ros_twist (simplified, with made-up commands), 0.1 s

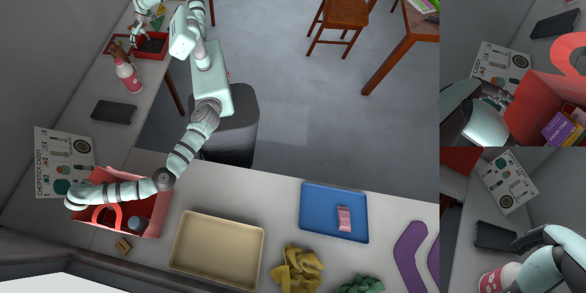R 376 -354 381, -1 0 -100, 84 54 0, 73, tips 13 -4 105, 18 82 106, 4 82 105. L 591 439 308, 0 1 -100, -70 71 0, 76, tips 13 5 104, 18 -84 106, 4 -83 106. Base. Camera 17 732 1183, 1 -42 -91, -99 13 -7

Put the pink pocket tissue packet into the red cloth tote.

right_twist: {linear: {x: -0.009, y: -0.002, z: 0.002}, angular: {x: 0.00, y: 0.00, z: 0.00}}
right_gripper: {position: 0.073}
right_thumb: {thumb_x: 0.000, thumb_y: 0.000, thumb_z: 0.000}
right_index: {index_x: 0.000, index_y: 0.000, index_z: 0.000}
right_middle: {middle_x: 0.000, middle_y: 0.000, middle_z: 0.000}
left_twist: {linear: {x: -0.010, y: 0.000, z: 0.001}, angular: {x: 0.02, y: 0.04, z: 0.00}}
left_gripper: {position: 0.076}
left_thumb: {thumb_x: 0.000, thumb_y: 0.000, thumb_z: 0.000}
left_index: {index_x: 0.000, index_y: 0.000, index_z: 0.000}
left_middle: {middle_x: 0.000, middle_y: 0.000, middle_z: 0.000}
cmd_vel: {linear: {x: -0.091, y: 0.053}, angular: {z: 0.27}}
